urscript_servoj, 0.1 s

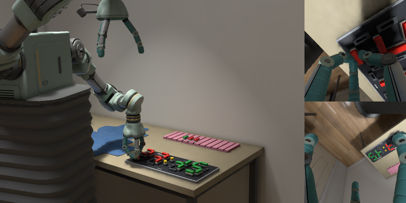R joints 119 23 -78 103 -106 133 129, 383 -65 506, 0 0 -100, 0 100 0, 142, tips 0 -82 147, 71 41 147, -71 41 147. L joints 3 49 -27 133 92 -130 -16, 280 289 37, 0 0 -100, 37 93 0, 5, tips 0 14 145, 4 -7 143, -5 -7 143. Torso joints 457. Base. Camera 898 -1109 590, -35 91 -21, 94 35 -3
servoj([2.0778, 0.3931, -1.3580, 1.7942, -1.8571, 2.3163, 2.2478]) # right
rq_move(0) # right
set_thumb([0.000, -0.082, 0.147]) # right
set_index([0.071, 0.041, 0.147]) # right
set_middle([-0.071, 0.041, 0.147]) # right
servoj([0.0488, 0.8465, -0.4776, 2.3182, 1.5975, -2.2651, -0.2767]) # left
rq_move(246) # left
set_thumb([0.000, 0.014, 0.145]) # left
set_index([0.004, -0.007, 0.143]) # left
set_middle([-0.005, -0.007, 0.143]) # left
set_torso([0.457])
set_base([0.000, 0.000, 0.0000])

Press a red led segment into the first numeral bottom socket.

servoj([0.0433, 0.8397, -0.4762, 2.3119, 1.5863, -2.2607, -0.2866]) # left
rq_move(179) # left
set_thumb([0.000, -0.021, 0.117]) # left
set_index([-0.029, 0.017, 0.102]) # left
set_middle([0.028, 0.017, 0.103]) # left
set_base([0.000, 0.000, -0.0004])
